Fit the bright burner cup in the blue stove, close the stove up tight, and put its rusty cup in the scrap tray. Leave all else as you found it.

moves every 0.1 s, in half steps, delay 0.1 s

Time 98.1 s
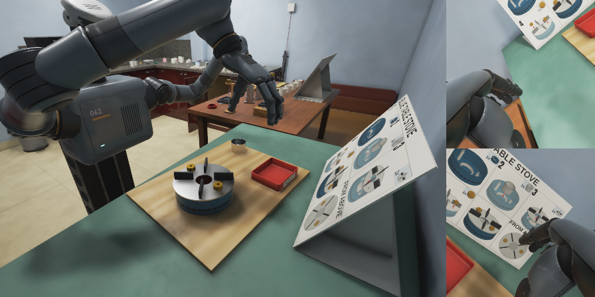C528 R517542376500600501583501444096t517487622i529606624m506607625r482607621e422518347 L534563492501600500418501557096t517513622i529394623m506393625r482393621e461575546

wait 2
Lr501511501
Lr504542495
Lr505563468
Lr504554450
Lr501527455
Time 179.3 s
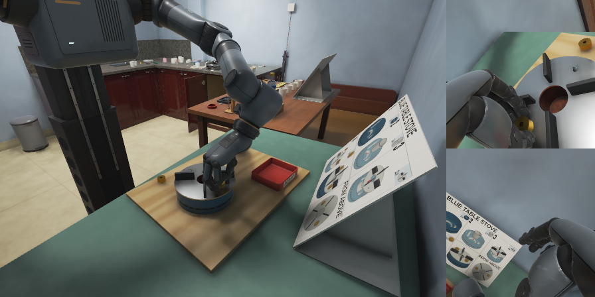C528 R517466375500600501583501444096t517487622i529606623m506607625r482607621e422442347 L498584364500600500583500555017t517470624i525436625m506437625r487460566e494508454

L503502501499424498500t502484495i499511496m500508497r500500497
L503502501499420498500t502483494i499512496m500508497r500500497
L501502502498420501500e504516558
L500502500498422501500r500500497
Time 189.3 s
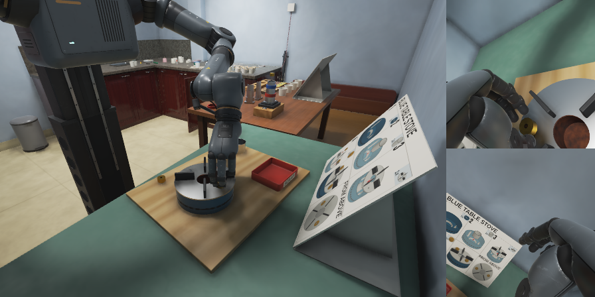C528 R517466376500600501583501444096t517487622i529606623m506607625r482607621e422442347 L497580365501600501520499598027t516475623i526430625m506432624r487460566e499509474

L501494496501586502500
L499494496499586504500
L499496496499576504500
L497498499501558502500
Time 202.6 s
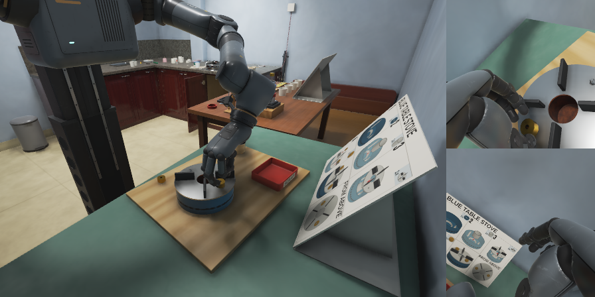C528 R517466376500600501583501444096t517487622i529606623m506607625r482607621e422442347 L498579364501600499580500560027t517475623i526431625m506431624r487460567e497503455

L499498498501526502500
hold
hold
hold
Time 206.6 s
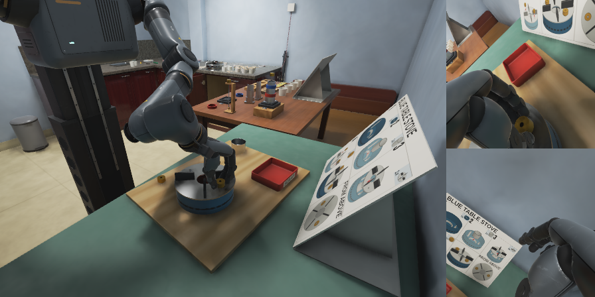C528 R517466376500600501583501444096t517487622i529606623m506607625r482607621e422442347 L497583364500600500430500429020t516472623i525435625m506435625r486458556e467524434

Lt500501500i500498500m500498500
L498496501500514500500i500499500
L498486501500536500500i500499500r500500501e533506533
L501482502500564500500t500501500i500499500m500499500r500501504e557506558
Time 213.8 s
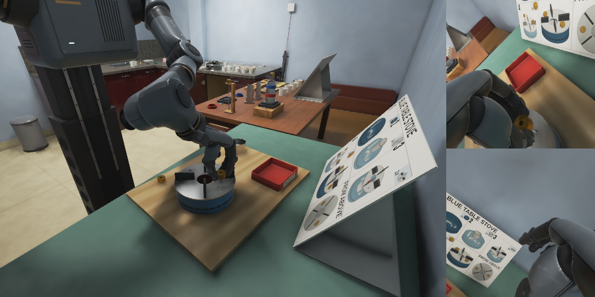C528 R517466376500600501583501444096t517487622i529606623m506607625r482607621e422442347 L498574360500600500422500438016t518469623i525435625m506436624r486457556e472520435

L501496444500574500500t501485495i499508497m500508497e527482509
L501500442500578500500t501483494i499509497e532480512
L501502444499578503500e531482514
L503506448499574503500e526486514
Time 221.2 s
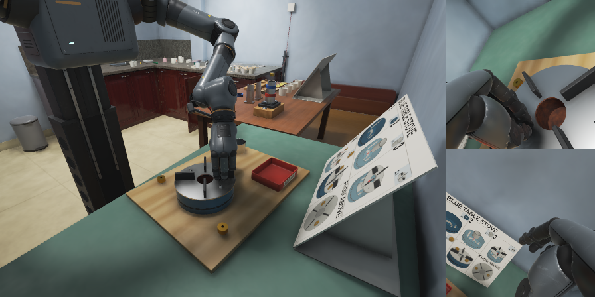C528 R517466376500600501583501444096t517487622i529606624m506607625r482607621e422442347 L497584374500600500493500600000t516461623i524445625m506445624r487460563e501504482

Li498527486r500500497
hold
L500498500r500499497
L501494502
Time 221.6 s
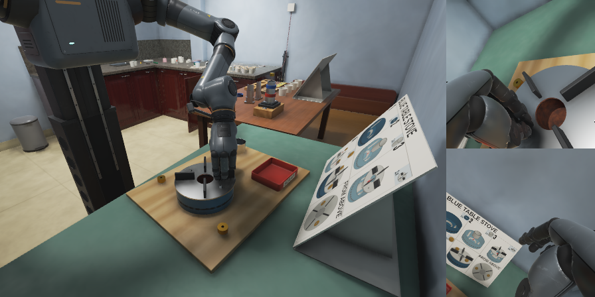C528 R517466376500600501583501444096t517487622i529606623m506607625r482607621e422442347 L497584374500600500493500600000t516461623i524446625m506445624r487460560e501504482

L500486500
L500478500r500499498
L499466498
L494456494
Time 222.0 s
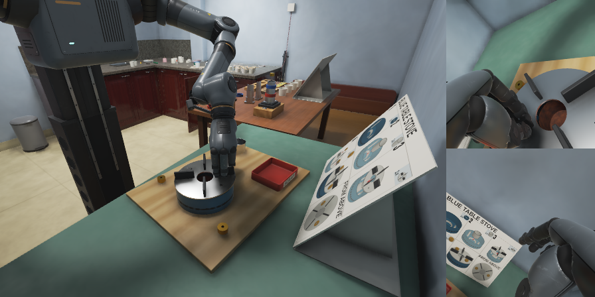C528 R517466375500600501583501444096t517487622i529606623m506607625r482607621e422442347 L497581374500600500493500600000t516461623i524445625m506445624r487458557e501503482

L477456478
L462464460e503490467
L447478442e497504446
L438490433e490518436
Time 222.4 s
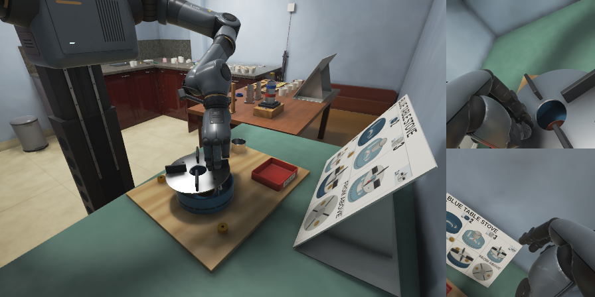C528 R517466376500600501583501444096t517487622i529606623m506607625r482607621e422442347 L490573366501600500493500600000t516461623i524445625m506445624r487458557e502500476

L432498429e483526430
L432498429e478524427
L433498431e474522427
L433496431e469518426
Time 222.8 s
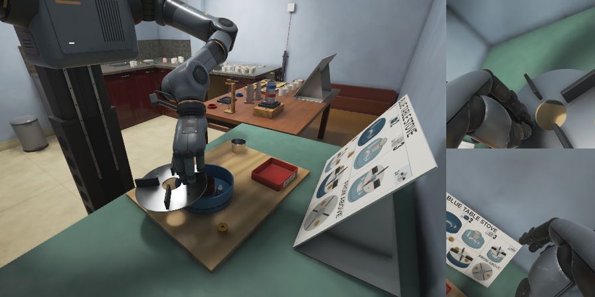C528 R517466376500600501583501444096t517487622i529606623m506607625r482607621e422442347 L475573351500600501493500600000t516461623i524445625m506445624r487458557e498505460

L432496429e465516426
L433498431e461512427
L435502432e456510431
L439504437e453510434
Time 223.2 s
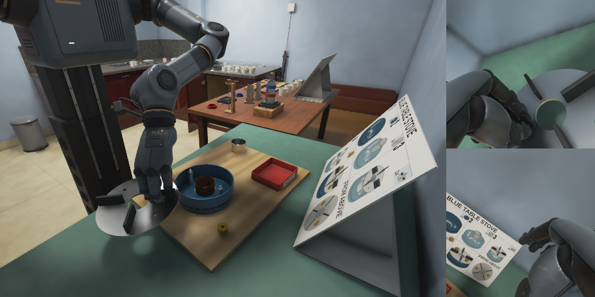C528 R517466375500600501583501444096t517487622i529606623m506607625r482607621e422442347 L463573338500600501493499600000t516461623i524445625m506445624r487458557e492508448

L451520452t509458473i498528485m500522487r500499500e455516450
L465538468e460522466
L484558485e466528482
L494570496e470532494
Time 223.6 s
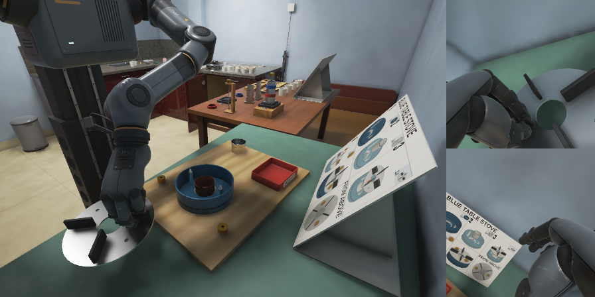C528 R517466375500600501583501444096t517487622i529606623m506607625r482607621e422442347 L453579328500600501493499600000t517461623i524445625m506445624r486457556e482510436

L501574502
L501568502
L501552502
L501538502
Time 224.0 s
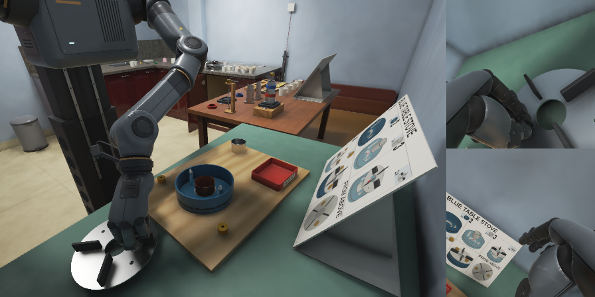C528 R517466376500600501583501444096t517487622i529606623m506607625r482607621e422442347 L453595328500600501492499600000t517461623i524445625m506445624r486457557e474518435

L501526502
L501518502
L498510501
L500508500t506467483i498522490m500516491
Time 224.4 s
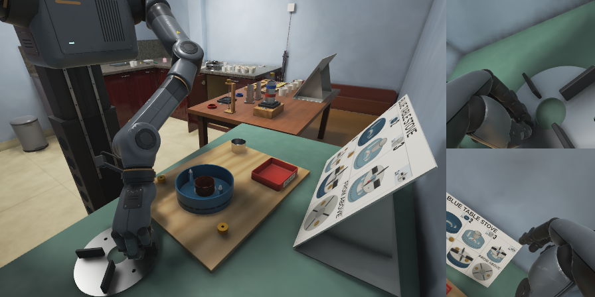C528 R517466376500600501583501444096t517487622i529606623m506607625r482607621e422442347 L453599328500600500492500600000t517461623i524445625m506445624r486457557e472520435

Lt502488495i499508497m500506497
Lt500501500i500499500m500499500
Li500498500
Lt500501500i500498500m500498500
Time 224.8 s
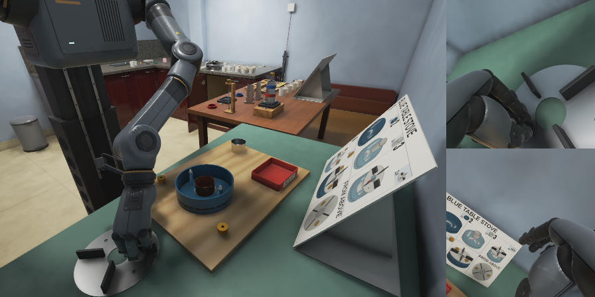C528 R517466376500600501583501444096t517487622i529606623m506607625r482607621e422442347 L453600328500600500492500600003t517464623i524444626m506444625r486457557e471521434

Li500498500m500498500
Lt500504500i501493500m500494500r500501502
Lt500511500i501489499m500489500r500501505
Lt500512500i501490499r500503507
Lt500507500r500502507
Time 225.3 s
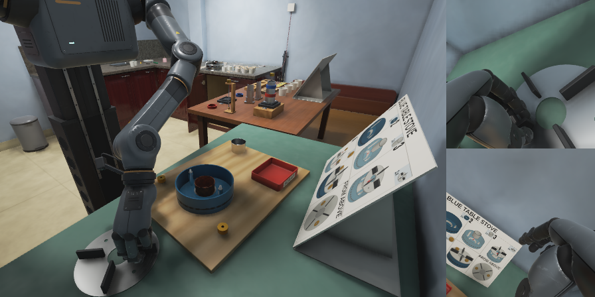C528 R517466376500600501583501444096t517487622i529606624m506607625r482607621e422442347 L453600328500600500492500600017t517470623i525436625m506436625r487458560e471521434

Lr500501505
Lr500500503
hold
Lr500500501
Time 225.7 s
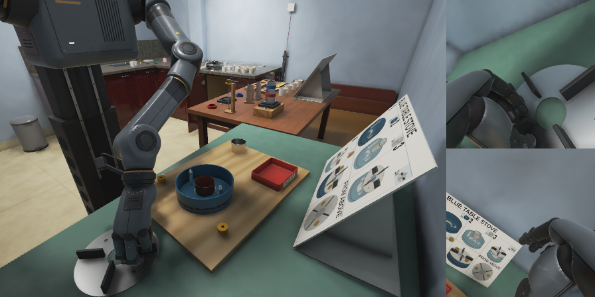C528 R517466376500600501583501444096t517487622i529606624m506607625r482607621e422442347 L453600328500600500492500600026t517475623i525432624m506432625r487460566e471521434

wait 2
L501486502
L501470502
L500448500e529474504
L498428501
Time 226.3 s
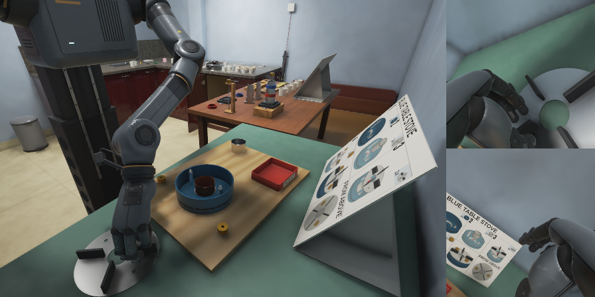C528 R517466376500600501583501444096t517487622i529606623m506607625r482607621e422442347 L453596328500600500492500600026t517475623i525432624m506432625r487460566e473520435

L501414502
L505414507t500503500i500497500m500496500
L517432524t500509500i501491500m500491500
L533452545t500514500i501486500m500486500e552472543
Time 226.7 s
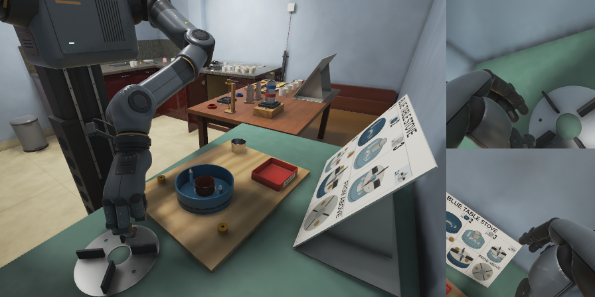C528 R517466376500600501583501444096t517487622i529606623m506607625r482607621e422442347 L454578329500600500493500600029t517476623i526430624m506430625r487460566e481513437

L552474568t500517500i502483500m500483500e558478566
L565492587501502502500t500515500i501486500m500486500e558482585
L569500598
L570502600
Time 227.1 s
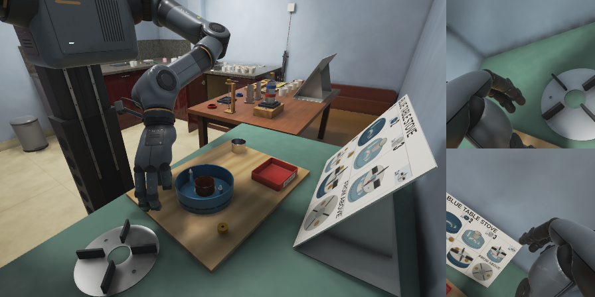C528 R517466376500600501583501444096t517487622i529606623m506607625r482607621e422442347 L468573347500600499493501600067t517495623i527411625m506411625r487460566e495507456

L569502598502502499500
L569504596
L560510585
L550520569e510480564
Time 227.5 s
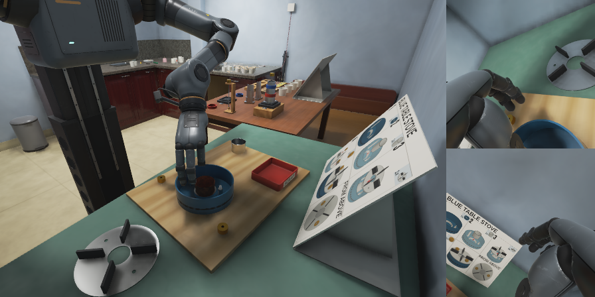C528 R517466376500600501583501444096t517487622i529606623m506607625r482607621e422442347 L480573365501600499494501600070t516497623i528410625m506410625r487460566e500504472

L533522544
L516520522
L505512507
hold
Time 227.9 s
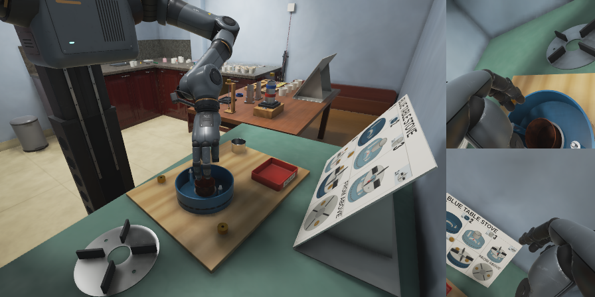C528 R517466376500600501583501444096t517487622i529606623m506607625r482607621e422442347 L486577373500600500494500600070t516497623i528410625m506410625r487460566e501502482

hold
L500500500
L500502500
L500512500
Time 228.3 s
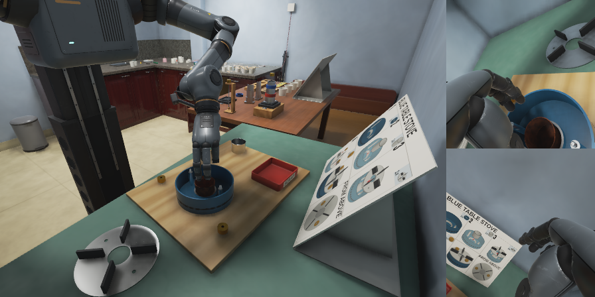C528 R517466376500600501583501444096t517487622i529606624m506607625r482607621e422442347 L486578373500600500494500600070t516497623i528410625m506410625r487460566e501503482

L498524501
L498536501
L500544500
L500544500
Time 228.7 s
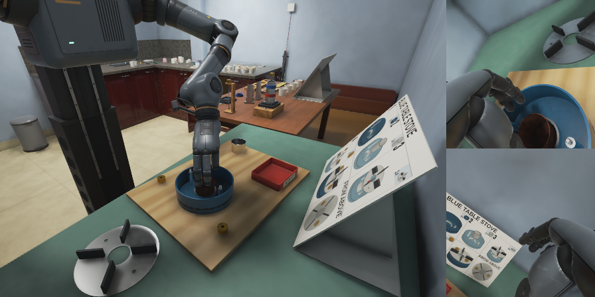C528 R517466376500600501583501444096t517487622i529606623m506607625r482607621e422442347 L486583373500600500494500600070t516497623i528410625m506410625r487460566e500505481

L498538501
L498528501
L498520501
L500510500
